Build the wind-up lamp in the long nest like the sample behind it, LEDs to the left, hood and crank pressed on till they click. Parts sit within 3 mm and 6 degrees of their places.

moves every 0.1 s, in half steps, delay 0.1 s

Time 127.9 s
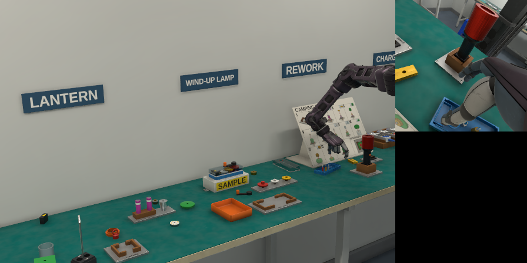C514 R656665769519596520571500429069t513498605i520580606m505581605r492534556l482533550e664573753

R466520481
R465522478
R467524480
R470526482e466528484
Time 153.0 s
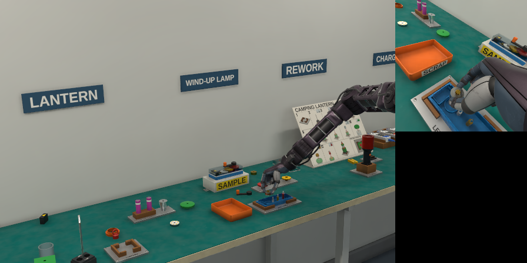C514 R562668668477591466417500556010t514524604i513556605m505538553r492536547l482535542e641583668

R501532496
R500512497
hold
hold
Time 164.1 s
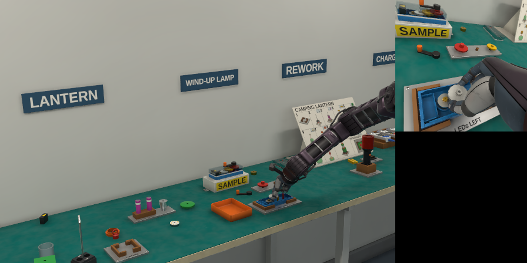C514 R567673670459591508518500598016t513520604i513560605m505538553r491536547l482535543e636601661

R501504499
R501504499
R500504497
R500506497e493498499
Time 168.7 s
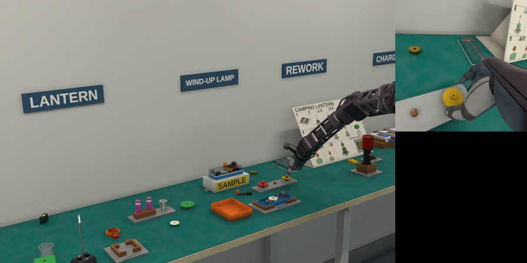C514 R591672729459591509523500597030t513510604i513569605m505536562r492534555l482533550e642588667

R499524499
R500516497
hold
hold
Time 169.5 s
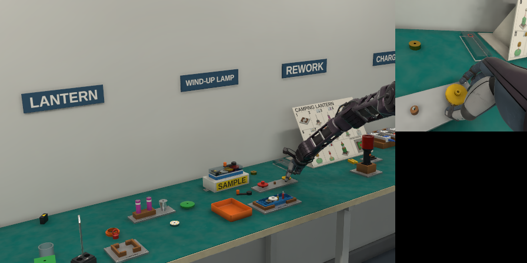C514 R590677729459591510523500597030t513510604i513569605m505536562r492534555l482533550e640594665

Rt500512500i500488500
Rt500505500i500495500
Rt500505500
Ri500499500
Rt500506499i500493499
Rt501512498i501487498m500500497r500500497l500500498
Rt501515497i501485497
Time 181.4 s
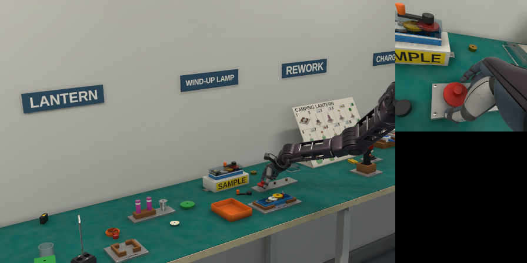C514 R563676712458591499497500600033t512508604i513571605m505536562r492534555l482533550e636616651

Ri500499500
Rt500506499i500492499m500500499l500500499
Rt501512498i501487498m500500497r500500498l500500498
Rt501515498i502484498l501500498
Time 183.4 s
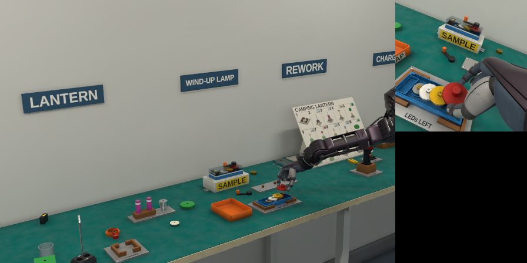C514 R578668678464591478448500585024t512514604i513564605m505537553r492535547l482534543e670608656

R500500500500498500500
hold
Rt503515498m500501499r500501499l500501499
hold
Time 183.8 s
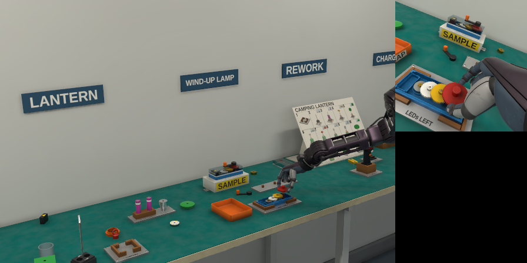C514 R578668677464591478447500585024t512514604i513564605m505537553r492535547l482534543e670608656

hold
R497500497
hold
Rt500516497i501486497
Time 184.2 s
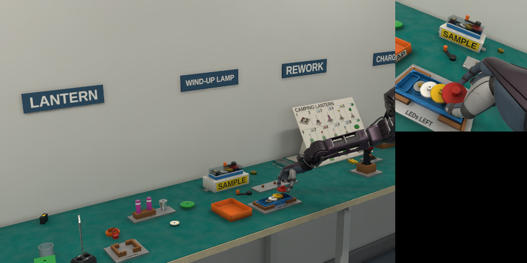C514 R578668677464591478447500585024t514514604i513563605m505538552r492536547l482535542e670608656

hold
hold
R501500499
R501502501
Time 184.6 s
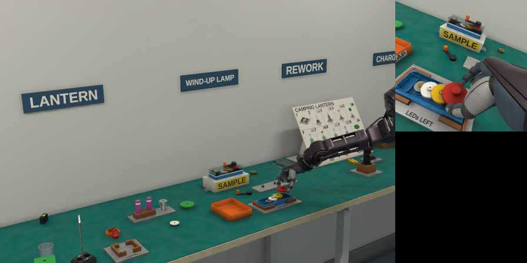C514 R578668677464591478447500585024t514514604i513563605m505538552r492536547l482535542e670608656

R503504503
R501504501
hold
R500502497
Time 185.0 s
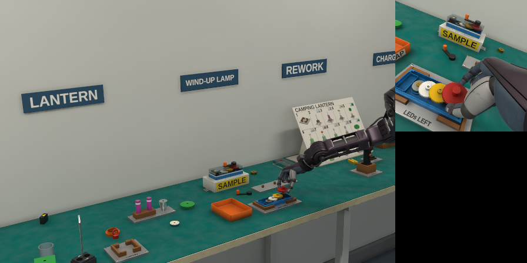C514 R578669678464591478447500585024t514514604i513563605m505538552r492536547l482535542e670608656

R500504497
R499504499
R499502499
R499502499
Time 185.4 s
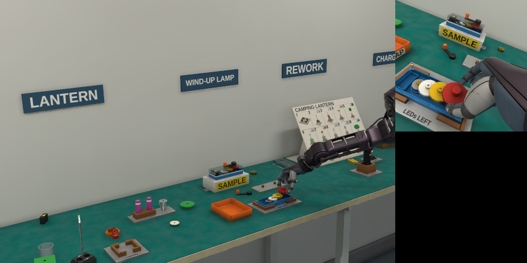C514 R578670678464591478447500585024t514514604i513563605m505538552r492536547l482535542e670609656

R500504497
R500508497t500516497
R499510499
R499510499
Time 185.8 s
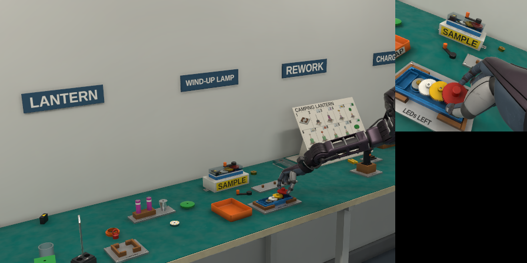C514 R578671678464591478447500585024t513514604i513563605m505538552r492536547l482535542e669609656

R500506497
R500504497
hold
hold
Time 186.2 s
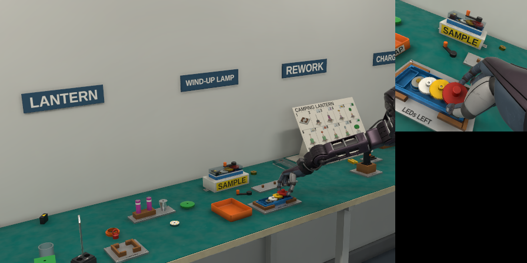C514 R578672678464591478447500585024t513514604i513564605m505538552r492536547l482535542e669610655

R499500499
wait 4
Rt500515497i502485497
Rt499510499i501490499
Rt500502500i500498500
R500500497t500498500i500502500
Rt500497500i500503500
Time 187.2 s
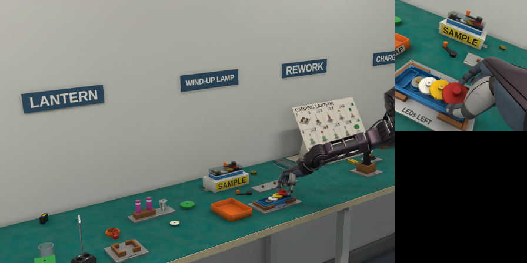C514 R578672678464591478447500585026t513513605i513565605m505538552r492536547l482535542e669610655

Rt500496500i500504500
hold
Rm500499503r500499503l500499501
Ri500501500m500498506l500498504
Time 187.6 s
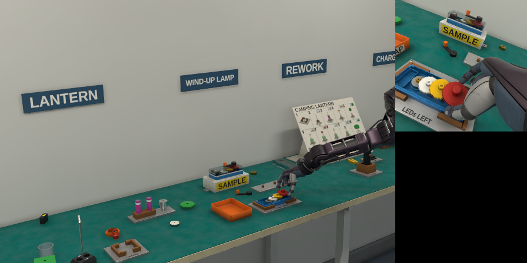C514 R578672678464591478447500585032t513509605i513569605m505538553r492535547l482535542e669610655

R499494499500502500500m500499507r500499506l500499503
R499476499500504500500m500499506r500499504l501499505
R499456499500508500500m500500504
R496432504500520500500m500500503r500500502l500500503
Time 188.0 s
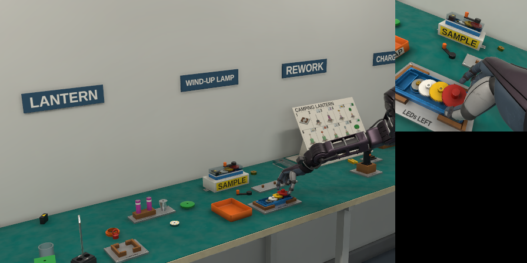C514 R578669678464591478449500586031t513509605i513569605m505536560r492534552l482533547e669610655

R486422515500532500500
R470432532500540500500r500500502l500500501
R455454548501540499500r500500502l501499501
R446484557501536499500
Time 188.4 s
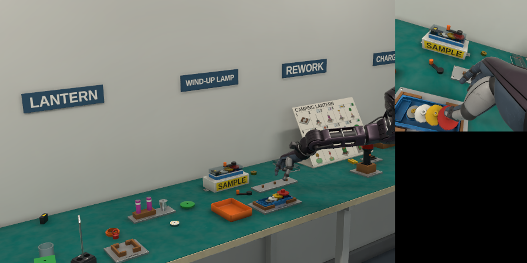C514 R573655684459591488472500596031t513509605i513569605m505536562r492534555l482533549e664609657

R455506551500528500500
R474508528500516500500
R492502509
hold
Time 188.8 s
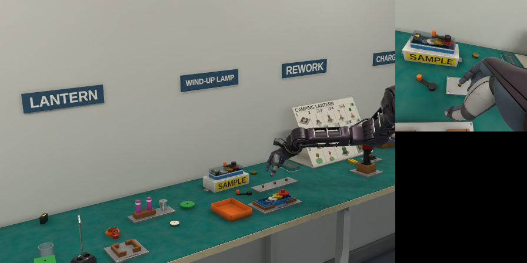C514 R566656692459591494485500599031t513509605i513569605m505537562r492534555l483533550e655611657

hold
hold
B502500500
B506502500
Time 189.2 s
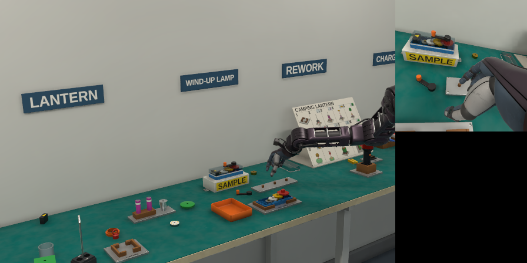C514 R567656692458591494485500599031t513509605i513569605m505537562r492534555l483533550e655611657

B512503500
B518505500
B524506500
B530508500
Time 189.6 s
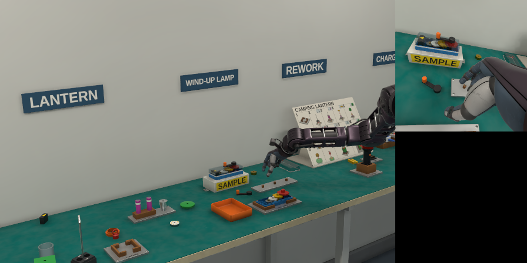C514 R560656690458591494485500599031t513509605i513569605m505537562r492534555l483533550e648611655

B535509500
B540510500
B545511501
B550513501
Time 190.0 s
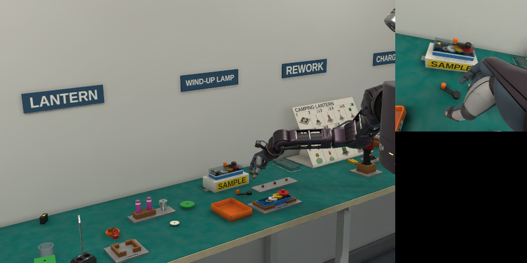C514 R544656685458591494485500599031t513509605i513569605m505537562r492534555l483533550e632611651

B554514500
B558515500
B562516500
B565517501
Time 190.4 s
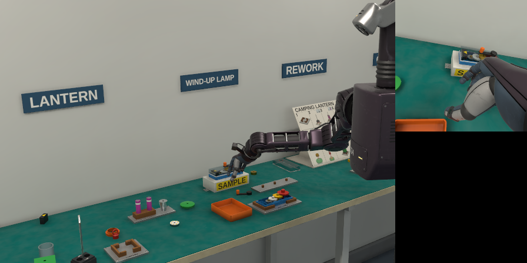C514 R524656679458591494485500599031t513509605i513569605m505537562r492534555l483533550e616611646

B568518501
B570518501
B572518500
B574519500
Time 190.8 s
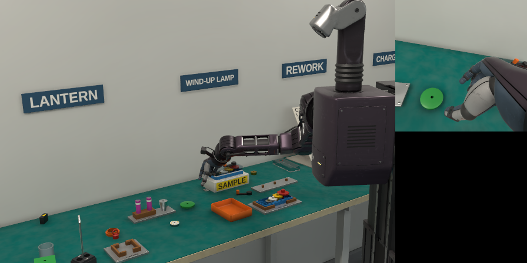C514 R495656671458591494485500599031t513509605i513569605m505537562r492534555l483533550e588611638

B575520500
B576520500
B576519501
B576519501
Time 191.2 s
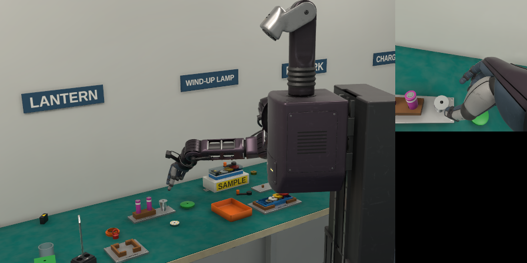C514 R465656661459591494485500599031t513509605i513569605m505537562r492534555l483533550e558611629

B575519501
B574519500
B571519500
B570518500
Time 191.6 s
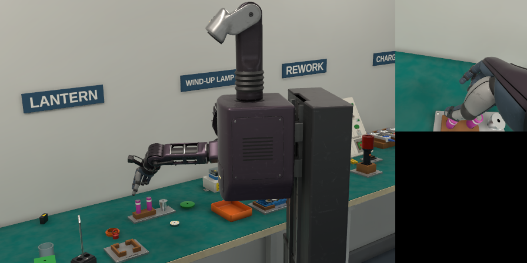C514 R434656653459591493485500599031t513509605i513569605m505537562r492534555l483533550e527611620

B566517501
B563516501
B560516500
B556515500
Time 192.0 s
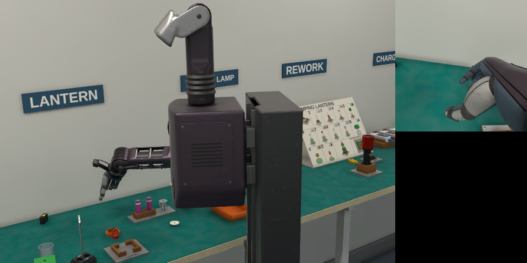C514 R407656644459591493484500599031t513509605i513569605m505537562r492534555l483533550e499611612

B553513500
B548512500
B543511500
B538510500
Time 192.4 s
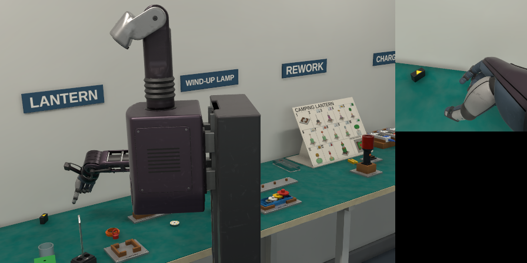C514 R385656638459591493484500599031t513509605i513569605m505537562r492534555l483533550e477611605

B533508500
B527507500
B522506501
B516504501
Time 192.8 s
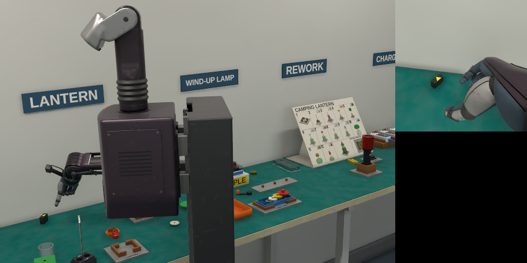C514 R373656634459591493484500599031t513509605i513569605m505537562r492534555l483533550e463611601

B510502500
hold
hold
hold
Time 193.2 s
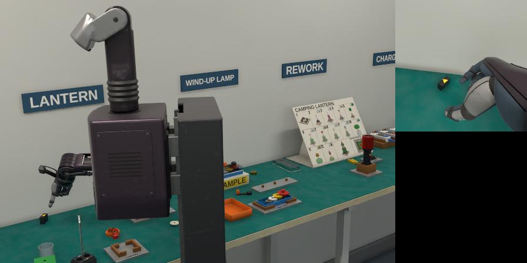C514 R369656633459591493484500599031t513509605i513569605m505537562r492534555l483533550e458611600

hold
hold
hold
hold
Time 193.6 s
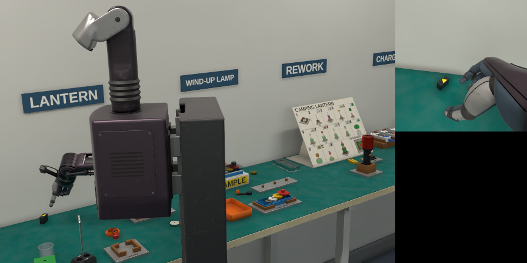C514 R369656633459591493484500599031t513509605i513569605m505537562r492534555l483533550e458611600

hold
R483492517500508500500t500501500
R467492535500518500500
R457520545500528500500e426508493
R461554538500532500500e422510487
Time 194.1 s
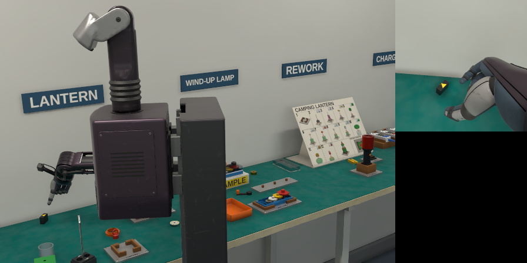C514 R365655638458591496492500600031t513509605i513569605m505537562r492534555l483533550e450611599

R475568523500530500500e433500492
R490560510503524500500e453490497
R501536501503514500500e476492499
hold
